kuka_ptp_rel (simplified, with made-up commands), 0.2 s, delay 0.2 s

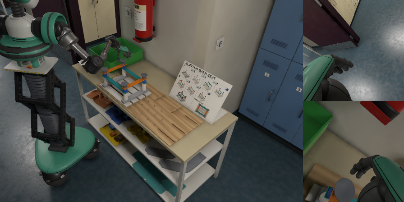R joints -22 46 19 110 21 -71 51, 374 -513 207, 0 0 -100, 70 -72 0, 63, tips 15 8 124, 24 86 126, 6 86 125, -10 40 66, -21 39 60. L joints 28 121 -54 138 59 -26 54, 329 379 331, 0 0 -100, -100 -1 0, 96, tips 15 12 123, 21 -106 124, 4 -106 125, -13 -107 122, -28 -104 102. Torso joints 419. Base. Camera -1293 -976 1220, 76 10 -65, 15 -99 2

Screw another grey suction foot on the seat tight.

R: PTP_REL {A1 0.48, A2 -0.92, A3 -1.59, A4 -1.44, A5 -1.50, A6 1.60, A7 0.41}
R: GRIP(63.6)
L: PTP_REL {A1 0.00, A2 0.04, A3 -0.04, A4 -0.02, A5 0.02, A6 0.07, A7 -0.03}
